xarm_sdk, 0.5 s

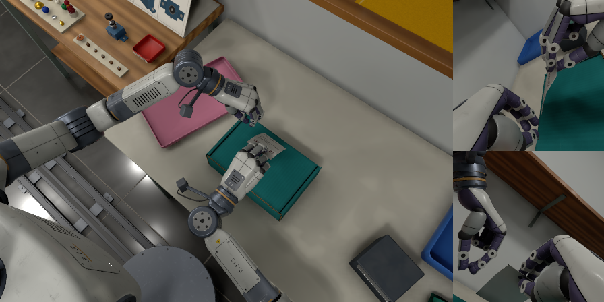R 519 -127 987, 86 -9 -50, 50 -5 87, 0, tips 15 40 123, 24 51 125, 6 51 125, -10 43 56, -22 41 51. L 591 -50 951, 8 -24 -97, -29 92 -26, 2, tips 15 -38 124, 24 -55 125, 6 -55 125, -10 -40 66, -22 -39 60. Base. Camera 224 -277 1760, 29 26 -92, 56 -83 -6
right.set_servo_cartesian([519.2, -126.6, 987.2, 119.9, 0.3, 83.9])
right.set_gripper_position(0)
right.move_thumb(15.2, 40.3, 123.2)
right.move_index(23.9, 51.3, 124.8)
right.move_middle(6.1, 50.7, 125.5)
right.move_ring(-10.1, 43.1, 55.8)
right.move_little(-21.8, 41.4, 51.0)
left.set_servo_cartesian([591.0, -49.6, 950.6, -165.2, 0.1, -162.4])
left.set_gripper_position(19)
left.move_thumb(14.7, -37.9, 124.3)
left.move_index(23.6, -55.1, 125.3)
left.move_middle(6.3, -55.1, 125.1)
left.move_ring(-9.5, -40.2, 66.2)
left.move_little(-21.6, -38.8, 60.0)
base.move(0.0, 0.0, 0.0)

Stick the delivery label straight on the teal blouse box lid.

right.set_servo_cartesian([516.9, -127.9, 957.0, 120.2, 2.0, 83.3])
right.move_thumb(16.0, 51.0, 119.2)
right.move_index(22.2, 45.1, 122.2)
right.move_middle(5.5, 43.4, 121.7)
right.move_ring(-10.2, 43.4, 55.6)
right.move_little(-21.3, 41.4, 51.0)
left.set_servo_cartesian([584.1, -65.3, 948.9, -165.2, 0.1, -162.4])
left.move_thumb(14.6, -38.0, 124.3)
left.move_index(23.7, -54.8, 125.4)
left.move_middle(6.3, -54.7, 125.4)
left.move_ring(-9.5, -40.1, 66.1)
left.move_little(-21.3, -38.8, 60.3)
